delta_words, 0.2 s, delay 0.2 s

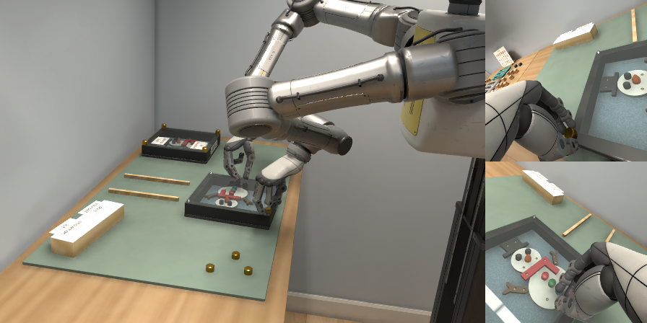R 34 565 1397, 17 97 -19, -98 15 -10, 5, tips 17 40 134, 26 61 136, 7 61 135, -11 44 71. L 104 567 1188, -1 100 0, 85 0 52, 13, tips 16 -36 134, 26 -66 136, 7 -65 135, -11 -43 71. Base. Camera 635, 2 35 94, 100 -6 0

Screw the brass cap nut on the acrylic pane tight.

R right 1 down 6 tipaway 0 open 7t500500500i500500500m501514506r500500500 L left 1 down 1 cw 27 close 13t502483494i498511496m499508496r500500497 B500500500
